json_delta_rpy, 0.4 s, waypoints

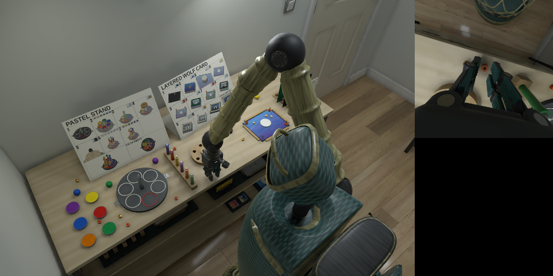R 506 -46 38, -1 0 -100, 5 100 0, 25. Base. Camera -134 490 1257, 51 -41 -76, -62 -79 0

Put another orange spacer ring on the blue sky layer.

{"arm": {"position": {"x": -0.4, "y": 2.9, "z": -16.3}}}
